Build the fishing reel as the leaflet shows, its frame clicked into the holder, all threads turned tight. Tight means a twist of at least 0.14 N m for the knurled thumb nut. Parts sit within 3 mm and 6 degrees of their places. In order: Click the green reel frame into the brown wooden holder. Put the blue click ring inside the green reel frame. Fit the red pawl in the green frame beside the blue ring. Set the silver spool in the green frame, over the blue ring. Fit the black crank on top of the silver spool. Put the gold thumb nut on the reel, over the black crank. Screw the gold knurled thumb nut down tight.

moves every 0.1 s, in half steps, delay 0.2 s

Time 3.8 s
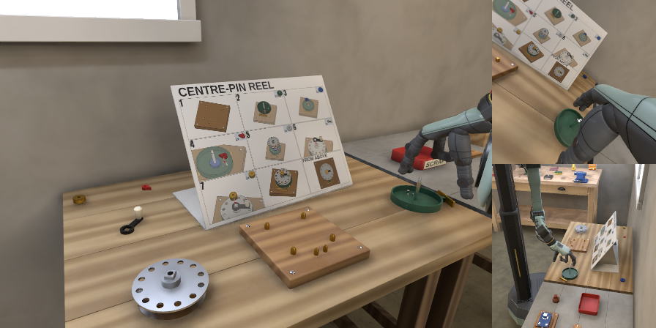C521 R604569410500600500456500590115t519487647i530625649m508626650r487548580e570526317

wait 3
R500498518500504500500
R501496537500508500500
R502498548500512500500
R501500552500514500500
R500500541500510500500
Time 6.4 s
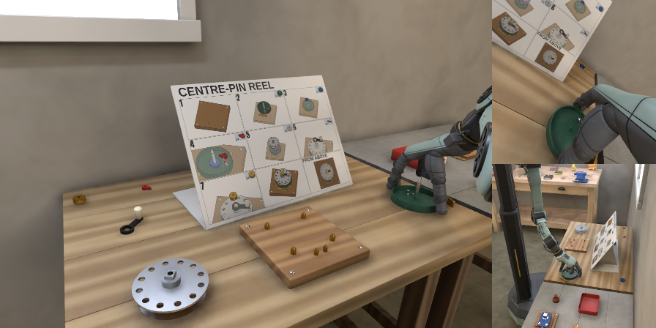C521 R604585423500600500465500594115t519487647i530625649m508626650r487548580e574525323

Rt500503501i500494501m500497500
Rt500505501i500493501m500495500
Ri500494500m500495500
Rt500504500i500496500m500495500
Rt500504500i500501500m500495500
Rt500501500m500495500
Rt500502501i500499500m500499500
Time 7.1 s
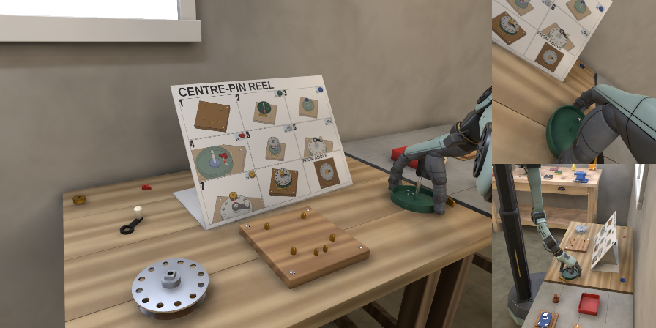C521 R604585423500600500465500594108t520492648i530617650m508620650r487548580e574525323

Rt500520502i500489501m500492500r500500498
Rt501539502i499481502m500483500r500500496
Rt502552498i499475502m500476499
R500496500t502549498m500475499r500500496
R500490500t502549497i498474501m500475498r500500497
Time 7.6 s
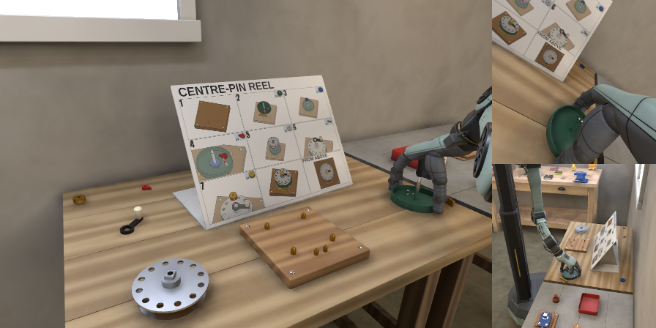C521 R604585423500600500465500594102t520496649i531617650m508617650r487548577e574525323

R500484500r500500497
R500480500r500501497
R500474500
R500470500r500501497
R500472500
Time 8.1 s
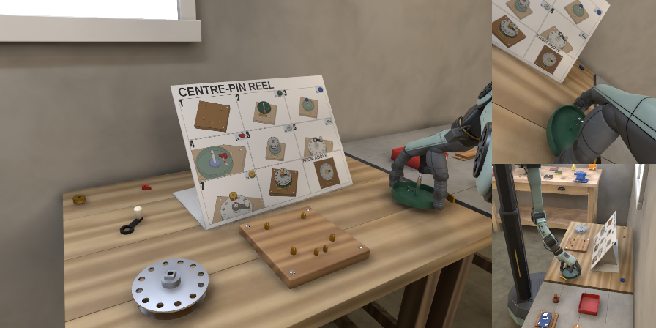C521 R604581423500600500465500594101t520496649i531616650m508617650r487549572e574525323

R500480500r500501497
R500488500
hold
Rr499501499
hold
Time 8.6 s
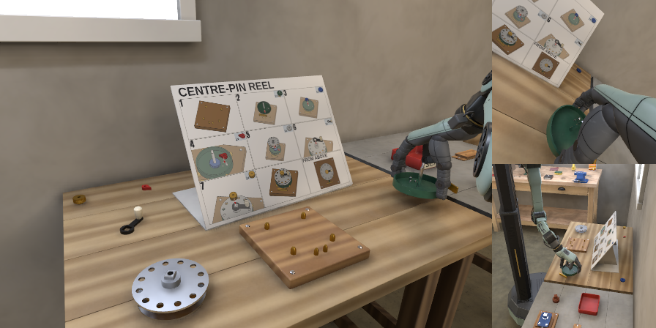C521 R604576423500600500465500594101t520496649i531616650m508617650r487550568e574525323

hold
R475494492500504500500
R450490485500508500500
R426488485500518500500
R410488493500526500500
R409488494500530500500
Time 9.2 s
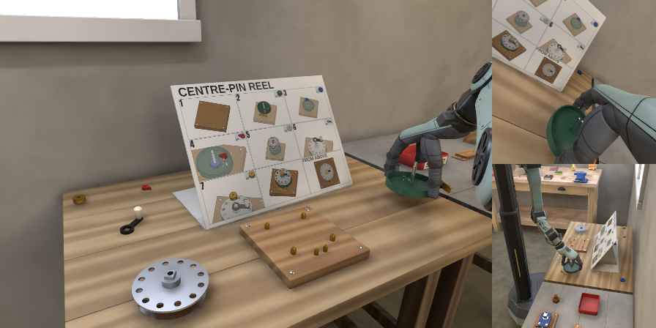C521 R596574421500600500470500595101t519496649i531616650m508617650r486551567e571526319

R417490496502530501500
R422492497502530501500
R425492493502530501500
R426492488502528501500
R428494484502528501500
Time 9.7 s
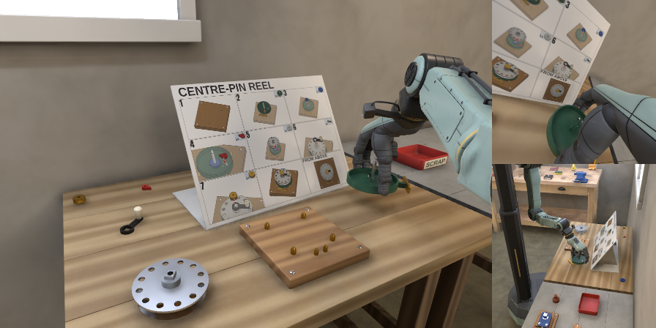C521 R571571419501600500502500600101t519496649i531616650m508617650r486551567e568525304

R430494481502528501500
R434496473499528502500t504549497
R434496466499528502500
R435498462499528502500
R440500453499530502500
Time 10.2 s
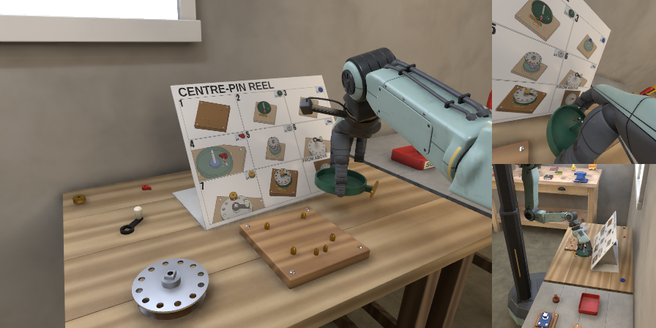C521 R551570413501600501529499596101t520497649i531616650m508617650r486551567e573525301

R443500447499532502500
R445502441499532502500
R448504434497532500500
R452506426497532500500t501548497
R459510424497528500500
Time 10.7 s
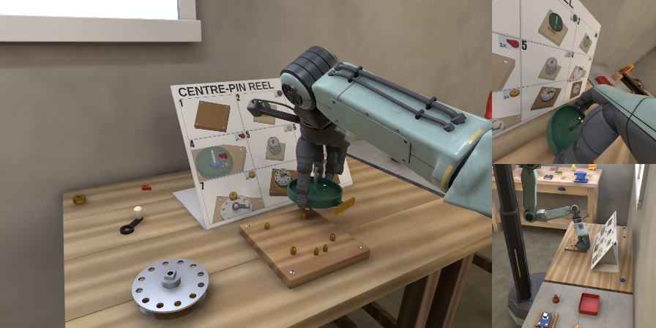C521 R535570397501600501556498583101t521497649i531616650m508617650r486551567e577525304

R468516426496522502500
R478518445496514502500
R490518468496506502500
R496512486
hold
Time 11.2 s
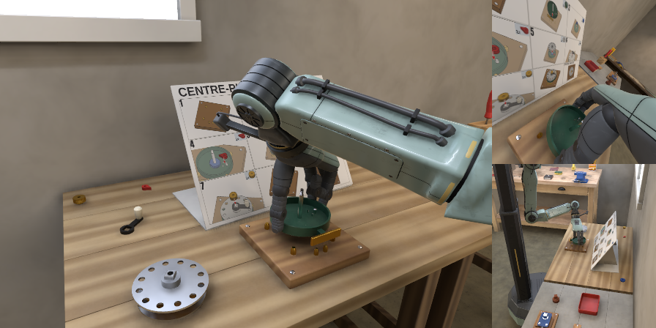C521 R528574381501600502570499571101t520496649i531616650m508617650r486551567e580525307

R500500500497502500500
hold
R500500500498500499500
hold
hold
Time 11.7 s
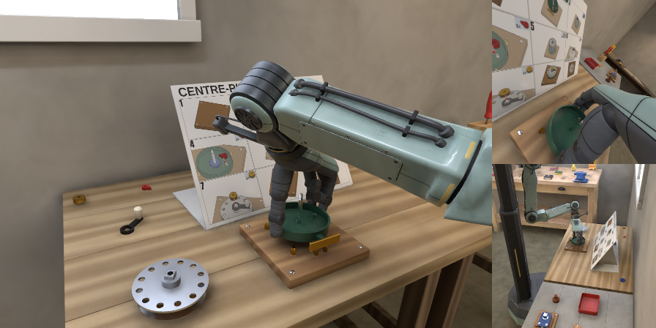C521 R527575380500600500571500571101t520496649i531616650m508617650r486551567e579525307

R500500500
R502504501
R503512500
R503518500
R500520500
R500522500
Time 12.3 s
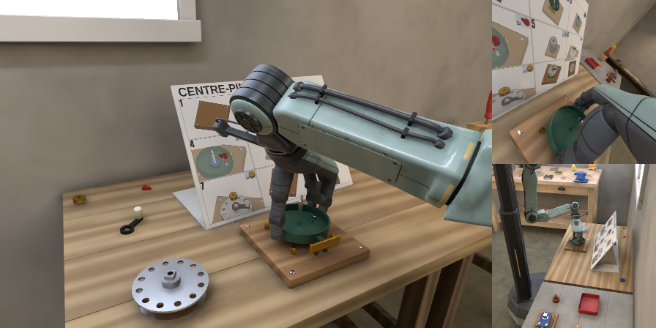C521 R528577380501600500571500571101t520496649i531616650m508617650r486551567e579525307

R500522500
R500524500
R501532498t502550498i499475502m500476499
R500536497498498499500
R500536497
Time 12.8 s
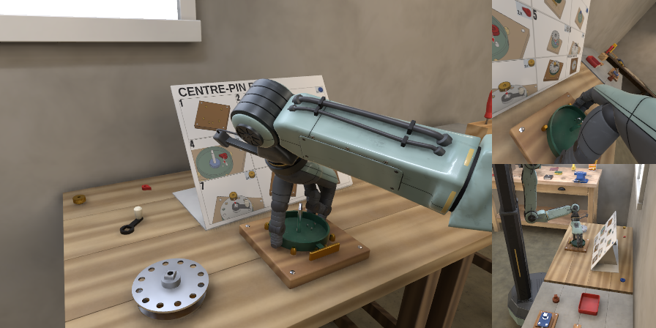C521 R528580381500600500571499571101t519496649i531616650m508617649r486551567e579525307

hold
hold
R500532497
R500524497
R501516498
R501512498
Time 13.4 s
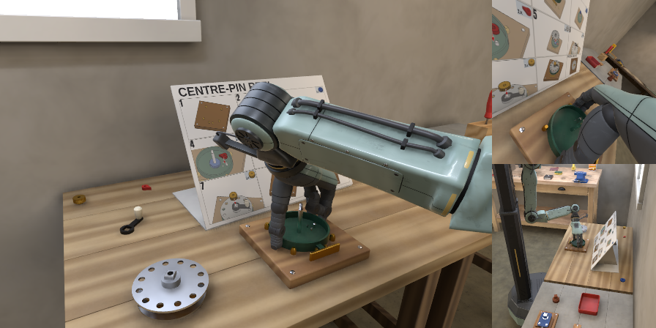C521 R528580381501600501571499571101t519496649i531616650m508617649r486551567e579525307

R500508497
hold
hold
R501502498
R501498498
R500498500
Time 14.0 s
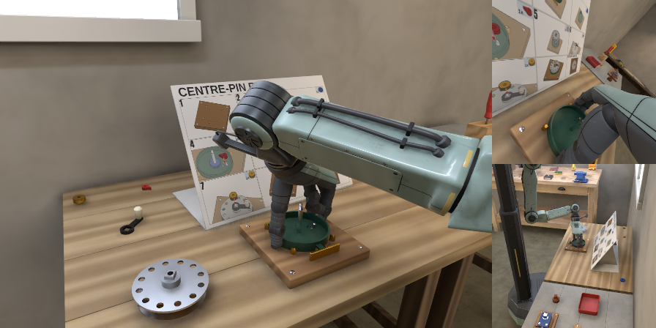C521 R528580381501600500571499571101t520497649i531616650m508617650r486551567e579525307

hold
hold
hold
hold
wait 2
Rt499525501i499487501m500487500
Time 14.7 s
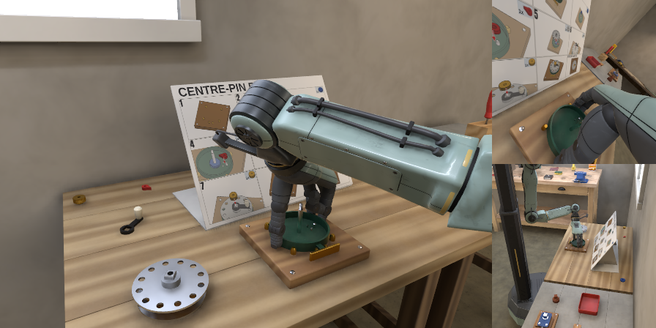C521 R528580381501600500571499571103t521495649i531617650m508618650r486551567e579525307

Rt499500500i500499500m500499500
Rt500499500i500501500m500501500
hold
Rt500501500i500500501m500501500
Rt500500501i500501500
Rt500497500i500503500m500505500r500500501
Rt499493498i499503500m500508500r500498506
Ri499505499m500505500r501497508
Rt499497499r501497508
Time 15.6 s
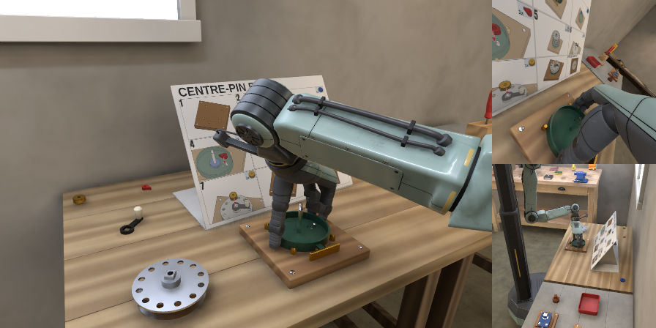C521 R528580381501600500570500571112t521492649i532622650m508623650r486551568e579525307

Rr500499506
Rr500500504
hold
Rr500500501
Rr500500501
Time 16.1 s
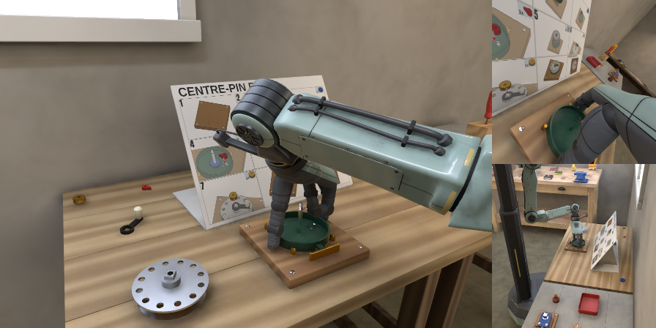C521 R528580381501600500570500571115t520487647i531626649m508626650r487548579e579525307

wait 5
R500490500
R500472500
R500458500
R500448500
R500452500
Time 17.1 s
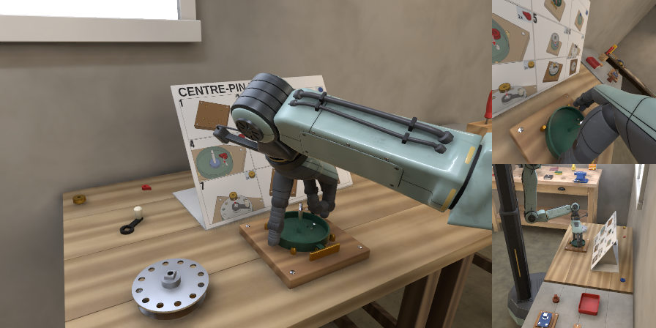C521 R528576380501600500570500571115t520487647i531626649m508626650r487548580e579525307

R500466500
R500480500
hold
hold
hold
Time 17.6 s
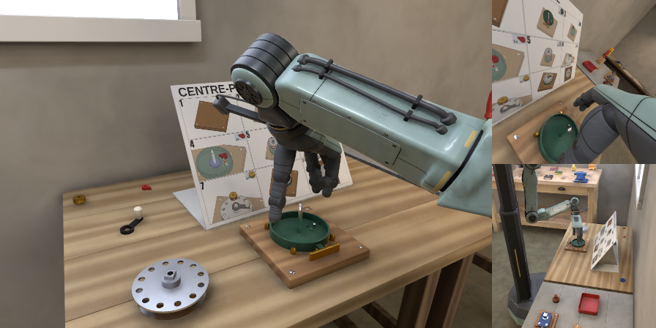C521 R528566380501600500570500571115t520487647i531626649m508626650r487548580e578525308

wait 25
Ri499500500m500493500
Ri495500500m498467495
Ri492500500m498438472
Ri492499500m500442451
Ri494499500m502467450
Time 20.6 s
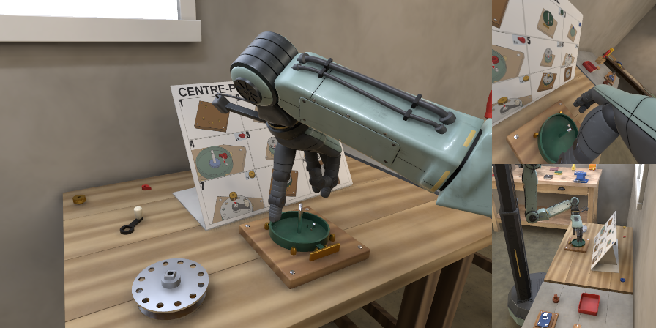C521 R528566380501600500570500571107t520487647i527626649m506601646r487548580e578525308

Rm502490471
Ri499500500
Rm500499497
R502498501t500506501i500499500
R509488518t500509501i500496501
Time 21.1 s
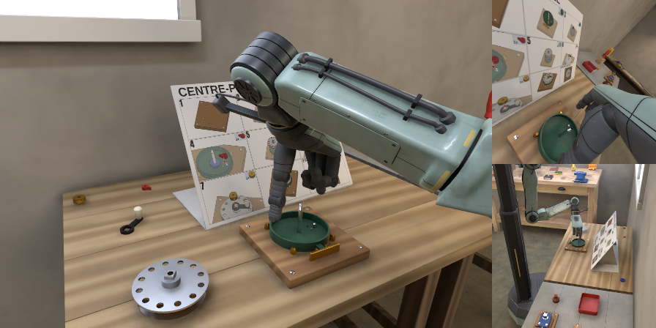C521 R528566380501600500570500571082t520487647i520625649m508553591r487548580e578525308

R518476538500496500500t500511501i500493501
R535466555500488500500t499511500i499491501
R552460566500480500500t499511500i499490500
R561462564501474498500t500510500i500490500
R562466557503470500500t500509496i500490500
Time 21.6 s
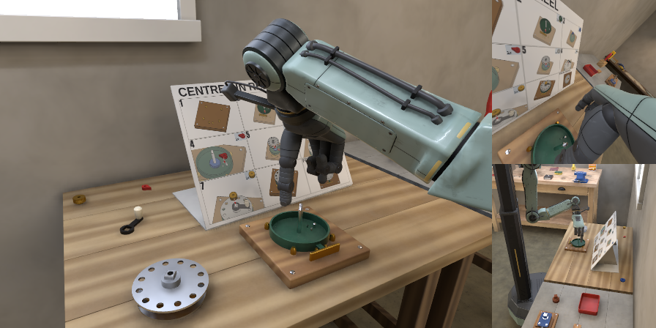C521 R532561388501600499567500574065t520500649i520616650m508553590r487548580e576525307

R559470551503470500500t500510489i500490497
R557472550504470498500t501510484i500490491
R556476549504470498500t501505489i501491486
R556476549503470500500t502505491i503492485
R555476553503470500500t501507495i500498501
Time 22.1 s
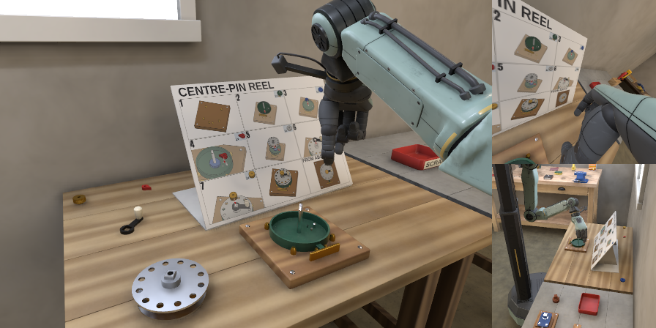C521 R548552404501600499544500590038t520518638i519598646m508553590r487548580e574525303

R554476558501470498500t501513494i500493505m500500497r500501498
R554476560501468498500t500501499i501498495m500500499r500501500
R555474572503464500500i501500492m500500501r500500501
R556472586503460500500i500502493
R550472596500458500500t501502499i500499500m501500500r500499500
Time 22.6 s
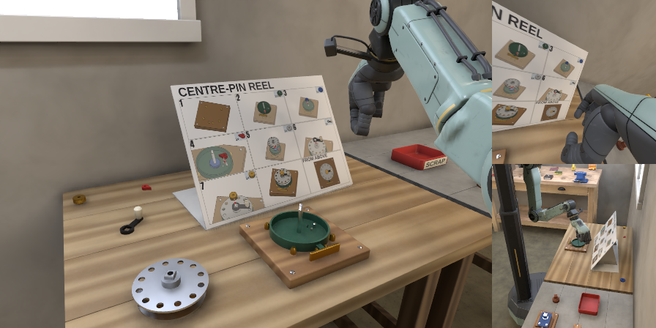C521 R564546420501600500515500599021t522530628i521587637m508553588r487549579e569526312

R541472601500458500500t501511497i501491499m500500496r500500497
R527474605503458500500t500499500i500499499m499500500r500500499
R515478607503458500500i500502499m500500501r500500501
R502482603502460501500m500500502
R491486599502462501500
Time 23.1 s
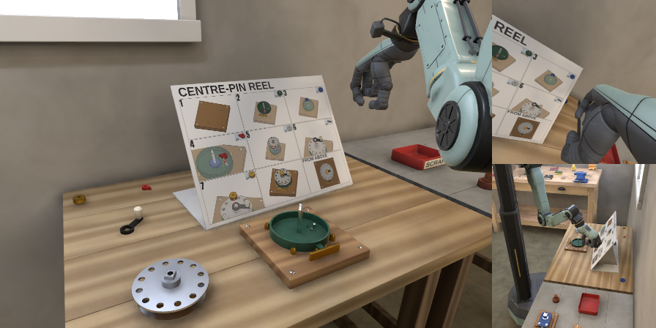C521 R576538447500600501475499597018t523531627i523584630m508553588r487548578e574522343

R483492592503464500500
R478496583503468500500
R474496578502470501500
R471500569500474500500
R469504563501478498500
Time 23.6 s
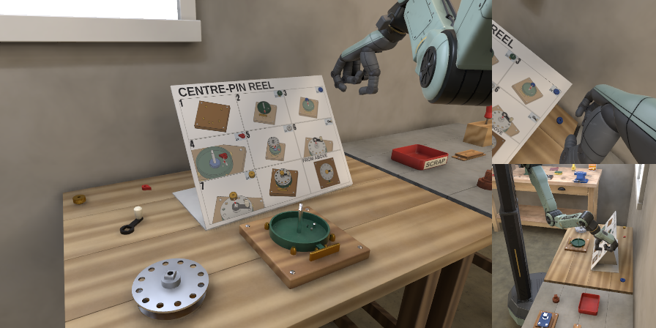C521 R573535476499600501439498580026t522525628i522588630m508553589r487548580e581504377

R467506558503478500500
R470508555503480500500
R468510551502486501500
R468514548500490500500
R471516538501492498500
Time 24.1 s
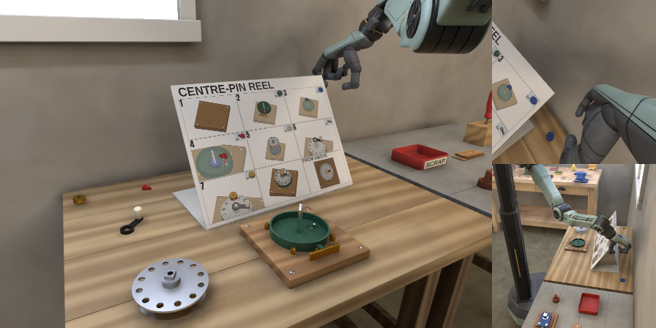C521 R566535493498600501424498565026t522525628i522588630m508553589r487548580e580487394

R480518525
R487518510
R493508502
hold
hold
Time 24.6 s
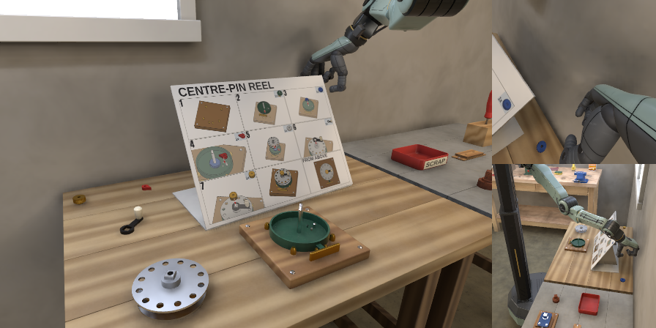C521 R561539501498600501421498561026t522525628i522588630m508553589r487548580e579478400

hold
R500502500500498500500
hold
R500506500e500506500
R498516499e498520499
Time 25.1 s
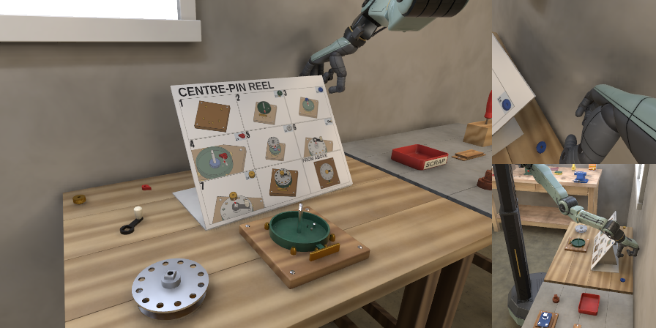C521 R561539501499600501420498561026t522525628i522588630m508553589r487548580e579478401

R498528499e498532499
R500540500e500538500
R500548500e500540500
R500552500e500540500
R500546500e500540500
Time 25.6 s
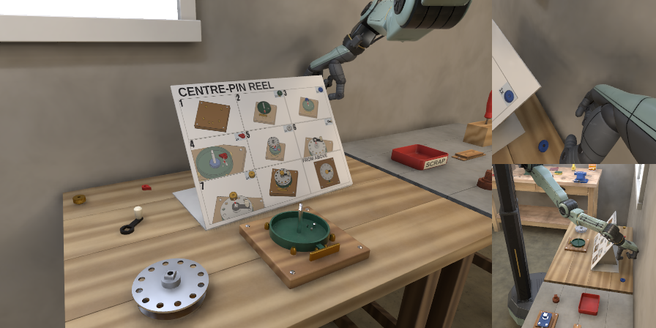C521 R560546501499600501420498561026t522525628i522588630m508553589r487548580e579484400

R500538500e500540500
R500538500e500540500
R500540500e500542500
R500540500e500544500
R500542500e500544500
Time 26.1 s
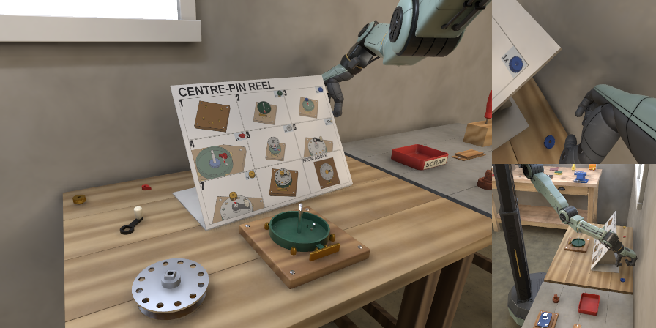C521 R561559501499600501420498561026t522525628i522588630m508553589r487548580e579495401

R500542500e500544500
R500540500e500544500
R500542500e500544500
R500542500e500544500
R500542500e500544500
